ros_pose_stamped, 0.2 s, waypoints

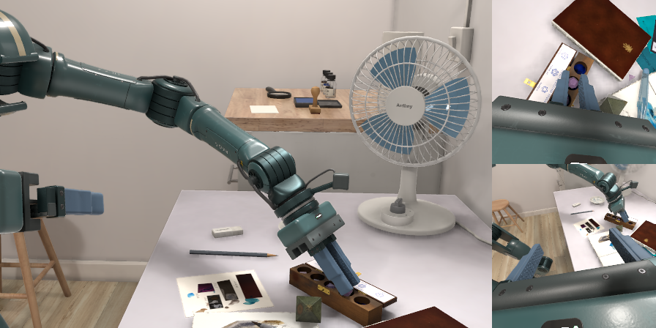R 472 -30 256, -26 90 -36, 92 34 18, 110. L 646 372 46, 67 -4 -74, -5 -100 1, 17. Camera 898 -339 442, -50 82 -27, 85 52 1
right_pose: {position: {x: 0.4716, y: -0.0300, z: 0.2558}, orientation: {x: -0.428, y: -0.704, z: -0.384, w: 0.417}}
right_gripper: {position: 0.1100}
left_pose: {position: {x: 0.6464, y: 0.3720, z: 0.0459}, orientation: {x: 0.933, y: -0.023, z: 0.358, w: 0.012}}
left_gripper: {position: 0.0171}

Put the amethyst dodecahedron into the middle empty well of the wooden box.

right_pose: {position: {x: 0.4717, y: -0.0298, z: 0.2558}, orientation: {x: -0.427, y: -0.704, z: -0.384, w: 0.417}}
left_pose: {position: {x: 0.6462, y: 0.3716, z: 0.0458}, orientation: {x: 0.933, y: -0.018, z: 0.359, w: 0.010}}
left_gripper: {position: 0.0073}
